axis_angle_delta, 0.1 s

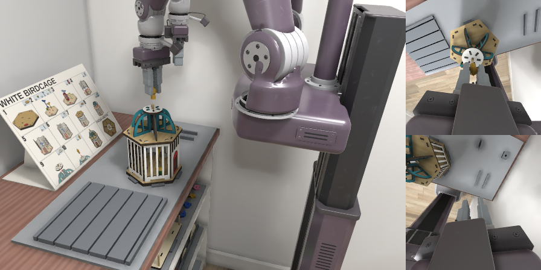R 397 -218 324, 0 0 -100, 50 -87 0, 20. L 399 -7 292, -1 1 -100, -50 -87 0, 18. Base. Camera 29 847 625, 22 -86 -46, -96 -27 4

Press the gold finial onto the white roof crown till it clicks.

right position: 0.0 0.0 0.0
left position: 0.0 0.0 -0.7; rotation: -0.83 -0.48 -0.30 0.3; gripper: 0.0
base: 0.0 0.0 0.0
